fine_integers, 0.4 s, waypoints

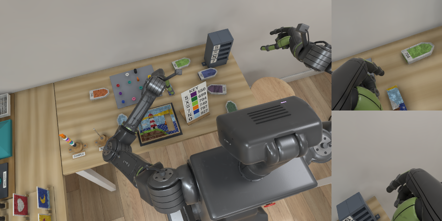R 451 -301 333, 58 49 -65, 65 -76 0, 47, tips 15 4 124, 15 89 126, 6 44 74, -10 40 66, -21 39 59. L 547 76 69, 2 -36 -93, -100 -9 1, 71, tips 15 12 123, 15 -105 124, 6 -44 74, -10 -40 66, -21 -39 59. Base. Camera -48 221 1044, 42 -9 -90, -28 -96 -4
45055,-30147,33253,-24544,-9024,-11410,4687,1513,435,12441,1497,8889,12555,632,4355,7390,-970,4035,6599,-2096,3916,5906,54691,7612,6888,21193,-19245,3779,7087,1497,1170,12306,1477,-10473,12357,644,-4362,7422,-979,-4027,6609,-2121,-3894,5938,0,0,0

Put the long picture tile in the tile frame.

44981,-30085,33310,-24540,-9046,-11428,4718,1510,444,12442,1491,8939,12551,633,4355,7401,-974,4034,6597,-2117,3921,5895,55151,7116,879,21313,-19308,3700,7107,1498,1194,12298,1493,-10392,12427,645,-4364,7351,-988,-4047,6567,-2095,-3896,5945,-3,-2,1
